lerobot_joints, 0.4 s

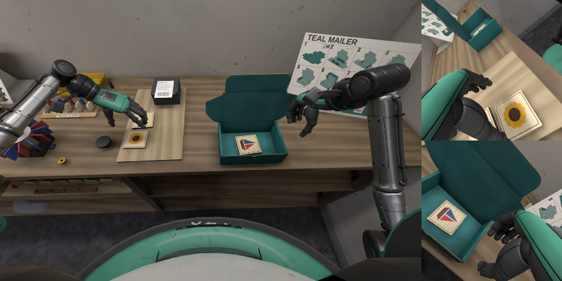R joints 5 27 6 129 33 -102 5, 394 -267 1047, -14 -2 -99, 97 18 -14, 46, tips 15 16 124, 21 77 125, 4 78 125, -13 78 121, -28 80 109. L joints 40 47 -34 72 92 -88 -83, 479 292 967, 0 -1 -100, 2 100 -1, 96, tips 15 11 124, 21 -103 125, 4 -104 126, -13 -105 122, -28 -104 103. Torso joints 390. Base. Head -1 55. Camera 79 -1 1437, 57 -1 -82, -2 -100 0
{"right_j1.pos": 5.5, "right_j2.pos": 26.7, "right_j3.pos": 5.6, "right_j4.pos": 128.8, "right_j5.pos": 32.6, "right_j6.pos": -102.2, "right_j7.pos": 4.8, "right_grip.pos": 48, "right_thumb_x.pos": 15.1, "right_thumb_y.pos": 16.3, "right_thumb_z.pos": 124.4, "right_index_x.pos": 21.0, "right_index_y.pos": 77.3, "right_index_z.pos": 125.2, "right_middle_x.pos": 4.4, "right_middle_y.pos": 77.9, "right_middle_z.pos": 125.2, "right_ring_x.pos": -12.5, "right_ring_y.pos": 78.3, "right_ring_z.pos": 121.4, "right_little_x.pos": -27.6, "right_little_y.pos": 80.3, "right_little_z.pos": 109.1, "left_j1.pos": 40.2, "left_j2.pos": 46.5, "left_j3.pos": -34.1, "left_j4.pos": 72.2, "left_j5.pos": 92.3, "left_j6.pos": -87.6, "left_j7.pos": -83.0, "left_grip.pos": 100, "left_thumb_x.pos": 14.7, "left_thumb_y.pos": 10.6, "left_thumb_z.pos": 123.5, "left_index_x.pos": 21.1, "left_index_y.pos": -102.5, "left_index_z.pos": 125.3, "left_middle_x.pos": 4.1, "left_middle_y.pos": -104.4, "left_middle_z.pos": 125.6, "left_ring_x.pos": -12.9, "left_ring_y.pos": -105.4, "left_ring_z.pos": 121.7, "left_little_x.pos": -27.9, "left_little_y.pos": -103.6, "left_little_z.pos": 102.6, "t1.pos": 390.0, "forward.pos": 0.0, "left.pos": 0.0, "turn_left.pos": 0.0, "pan.pos": -1.1, "tilt.pos": 54.7}

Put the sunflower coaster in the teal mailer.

{"right_j1.pos": 5.5, "right_j2.pos": 26.7, "right_j3.pos": 5.6, "right_j4.pos": 128.8, "right_j5.pos": 32.6, "right_j6.pos": -102.2, "right_j7.pos": 4.7, "right_grip.pos": 48, "right_thumb_x.pos": 15.3, "right_thumb_y.pos": 16.1, "right_thumb_z.pos": 124.4, "right_index_x.pos": 21.0, "right_index_y.pos": 77.5, "right_index_z.pos": 125.2, "right_middle_x.pos": 4.3, "right_middle_y.pos": 77.5, "right_middle_z.pos": 125.2, "right_ring_x.pos": -12.5, "right_ring_y.pos": 78.1, "right_ring_z.pos": 121.3, "right_little_x.pos": -27.6, "right_little_y.pos": 80.3, "right_little_z.pos": 109.1, "left_j1.pos": 37.0, "left_j2.pos": 44.1, "left_j3.pos": -34.9, "left_j4.pos": 68.1, "left_j5.pos": 90.5, "left_j6.pos": -83.4, "left_j7.pos": -87.2, "left_grip.pos": 100, "left_thumb_x.pos": 14.8, "left_thumb_y.pos": 10.7, "left_thumb_z.pos": 123.7, "left_index_x.pos": 21.1, "left_index_y.pos": -104.1, "left_index_z.pos": 124.9, "left_middle_x.pos": 4.1, "left_middle_y.pos": -104.6, "left_middle_z.pos": 125.6, "left_ring_x.pos": -12.9, "left_ring_y.pos": -105.4, "left_ring_z.pos": 121.7, "left_little_x.pos": -28.0, "left_little_y.pos": -103.0, "left_little_z.pos": 102.5, "t1.pos": 389.9, "forward.pos": 0.0, "left.pos": 0.0, "turn_left.pos": 0.0, "pan.pos": -1.1, "tilt.pos": 54.7}
